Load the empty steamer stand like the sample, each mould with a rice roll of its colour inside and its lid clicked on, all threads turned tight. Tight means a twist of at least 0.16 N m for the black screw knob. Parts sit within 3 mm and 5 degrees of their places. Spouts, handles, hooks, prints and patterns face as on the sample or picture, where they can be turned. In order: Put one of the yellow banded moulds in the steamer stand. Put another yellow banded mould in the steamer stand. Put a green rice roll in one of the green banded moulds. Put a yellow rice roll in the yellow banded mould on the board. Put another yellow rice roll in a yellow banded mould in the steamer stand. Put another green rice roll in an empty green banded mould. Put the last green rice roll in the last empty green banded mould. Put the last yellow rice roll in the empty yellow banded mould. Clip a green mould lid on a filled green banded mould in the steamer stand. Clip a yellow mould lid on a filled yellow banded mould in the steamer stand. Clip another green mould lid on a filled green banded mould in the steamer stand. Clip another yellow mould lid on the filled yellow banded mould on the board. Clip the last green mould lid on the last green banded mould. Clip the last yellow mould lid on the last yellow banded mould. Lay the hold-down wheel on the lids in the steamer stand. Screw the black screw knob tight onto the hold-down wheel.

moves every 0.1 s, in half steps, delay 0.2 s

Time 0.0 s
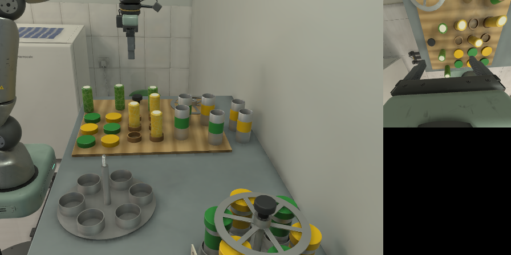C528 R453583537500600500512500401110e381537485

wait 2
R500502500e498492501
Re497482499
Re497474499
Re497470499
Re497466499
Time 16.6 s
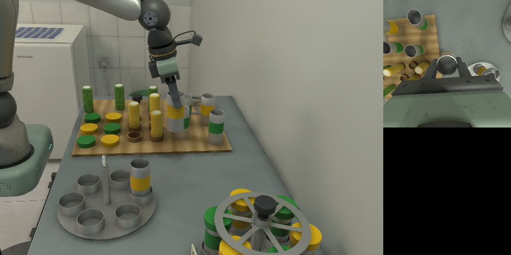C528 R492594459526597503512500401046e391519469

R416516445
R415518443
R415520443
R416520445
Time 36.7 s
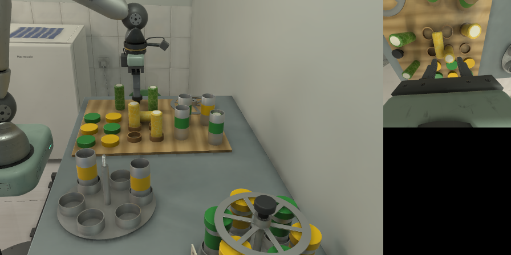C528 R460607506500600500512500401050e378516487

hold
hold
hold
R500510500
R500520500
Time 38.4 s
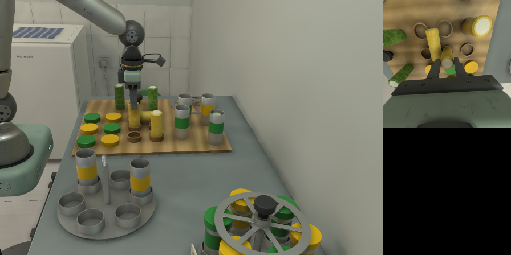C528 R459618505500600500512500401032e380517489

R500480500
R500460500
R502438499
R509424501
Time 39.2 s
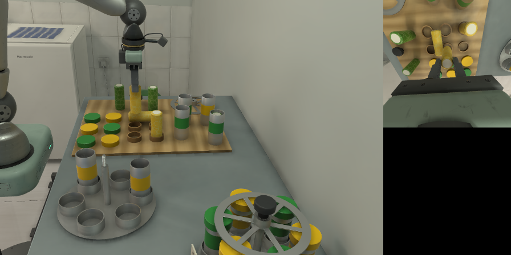C528 R461601506500600500512500401031e377516486

R596460524e577532564
R600468525
R601474527
R605478526
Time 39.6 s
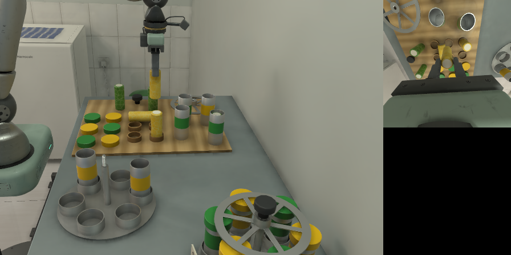C528 R478590510500600500512500401031e390520496

R605482528
R605486526
R596496524
R580510521
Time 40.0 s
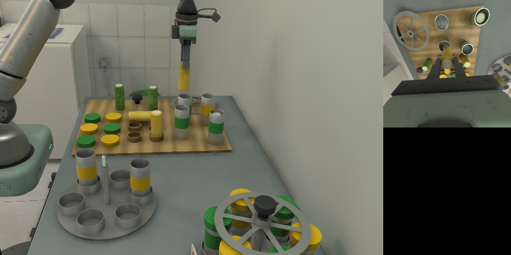C528 R501585516499600500512500401031e412534505

R550520514
R525524507
R509514503
hold
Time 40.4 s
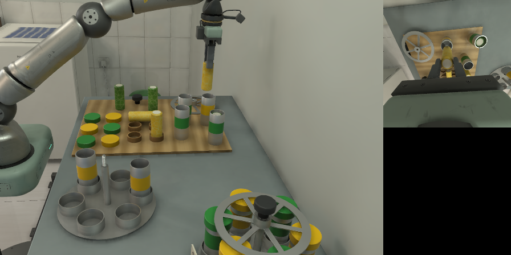C528 R518587520499600500512500401031e433552505

hold
hold
R500514500502500499500
R499530498
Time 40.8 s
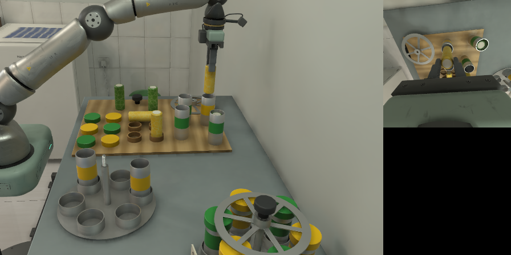C528 R520589520500600500512500401031e434553505

R500554500
R500576500
R498578501
R500566500e493502519
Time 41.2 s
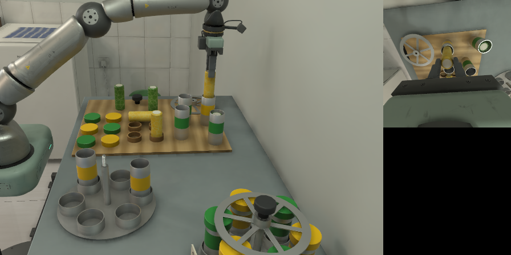C528 R520593520500600501512501401031e431551507

R500546500
R500526500500500500512
R499508498
hold
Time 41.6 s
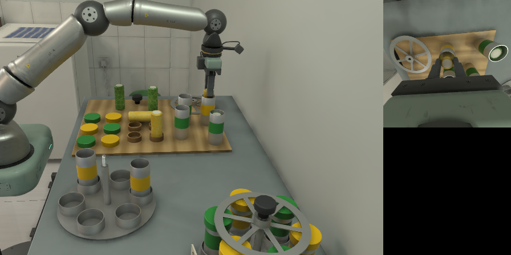C528 R520610520500600501512501401031e430551510

hold
hold
R498488501
R491476499
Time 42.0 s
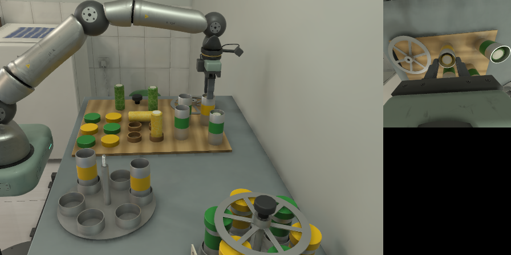C528 R520612520500600501512501401043e430551510

R472474496498500507500
R448480495498500513507
R425490494497500518500
R407498489497500524500
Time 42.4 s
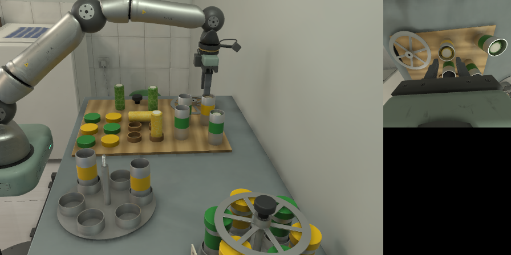C528 R515607520496600500512501401045e428548510

R398506490496500528500
R396512489495500531500
R396516489495498531500
R398520490496498528500
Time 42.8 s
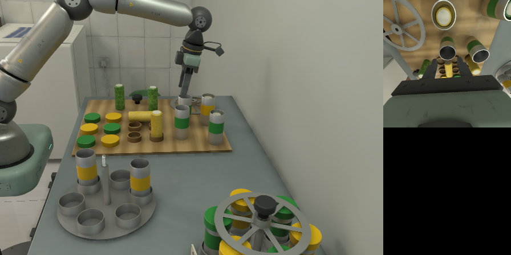C528 R494607518479598498512501401050e419540510

R405526492496500526500e470482505
R418530492496500522500e477488507
R437536494497500518500
R454538493497500511500
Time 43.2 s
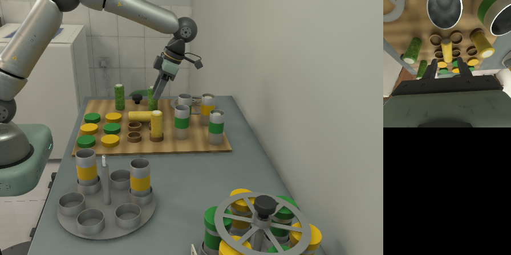C528 R473613516459591495513500401050e411534509

R474538498498500507500
R489530499
R497518499501500502500
hold
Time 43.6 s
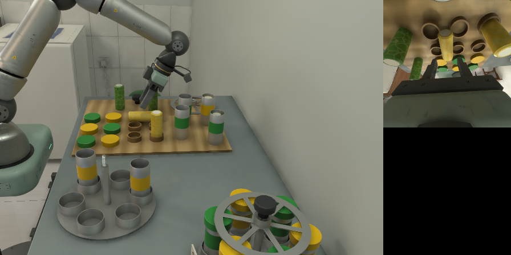C528 R464621515452588493513500401050e409533510

hold
hold
R500516500
R502532499499500498500
R502546499501498497500
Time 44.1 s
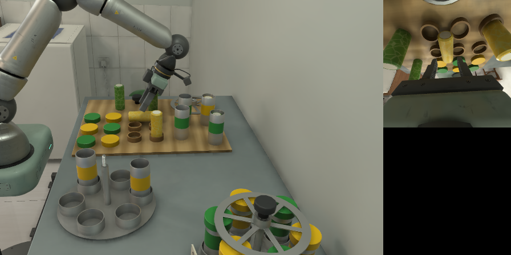C528 R464622515452587494513500401050e410534511

R502550499501498497500
R502538499
R501520502
R500508500
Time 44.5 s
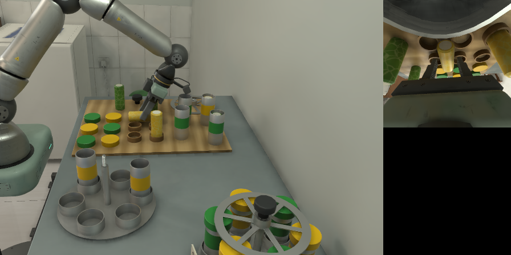C528 R464631514453588494514500401050e412536512

hold
R500500500
R498500501500500500480
hold
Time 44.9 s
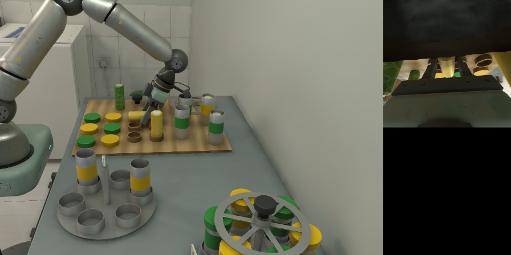C528 R464634515453588494514500401050e413537513

R500500500
hold
R500496500
R500480500
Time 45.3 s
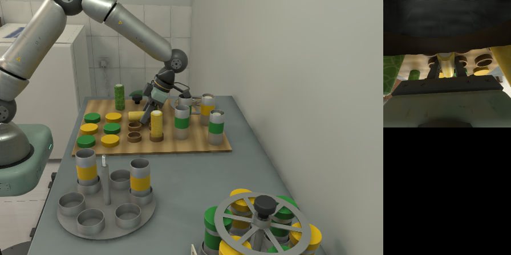C528 R464634515453588494514500401032e413537513

R502460499
R503442497501500497500
R506428492502500493500
R510428486501498491500
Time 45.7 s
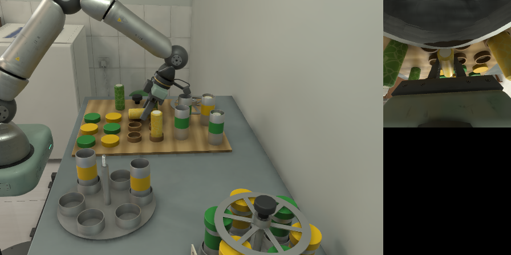C528 R464630515453588494514500401031e412536512

R515436483503498489500e474478483
R522446476505496484500
R523454472506496479500
R529460466509496474500
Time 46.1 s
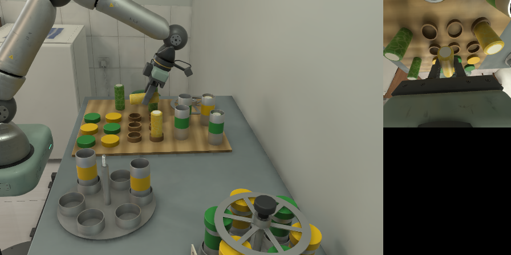C528 R467615512460591495515501401031e406530507

R534466462509494470500
R537472459511494467500
R538478461512494465500
R537484459512494465500
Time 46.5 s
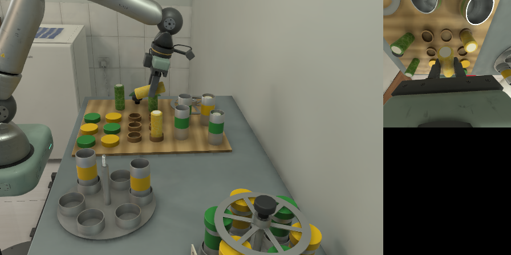C528 R473605504479598500519504402031e398524500

R536488460510494465500
R536490461510494465500
R537492463511494463500
R537494463511494463500
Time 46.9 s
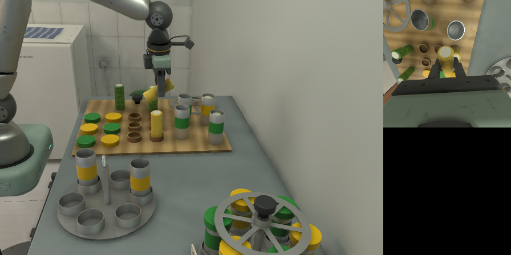C528 R481602495505600508525507404031e391520491

R535494464510492465500
R535496464510492465500
R534500462512494465500
R534502462512494465500
